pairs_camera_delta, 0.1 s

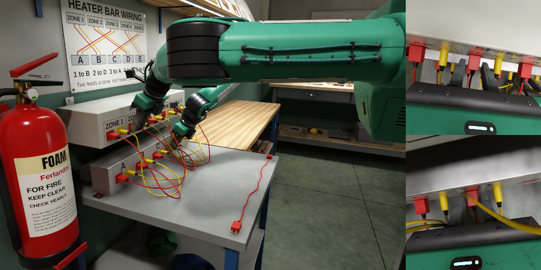R -120 46 1079, -48 75 44, 39 -27 88, 30. L -212 -30 864, -48 75 44, 39 -27 88, 30. Base. Camera 424, 3 -95 -30

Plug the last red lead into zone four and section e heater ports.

R: position x=+4 y=-3 z=-2 rotation rx=+0.1 ry=+0.1 rz=+0.0 | L: position x=+5 y=+0 z=-2
